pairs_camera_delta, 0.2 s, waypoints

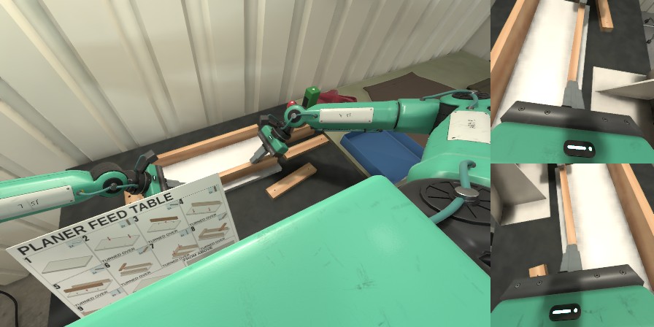R 32 -13 696, -63 65 43, -41 -75 52, 0. L -205 75 633, 63 17 76, 41 75 -51, 0. Base. Head -25 55. Camera 651, 0 -58 -81

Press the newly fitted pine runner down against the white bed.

R: position x=-1 y=+13 z=+15 rotation rx=-0.2 ry=+1.2 rz=-0.8 | L: position x=+0 y=+13 z=+17 rotation rx=-1.7 ry=-0.9 rz=+0.7 grip=+1 | base forward=+0 left=+0 turn_left=+0.0
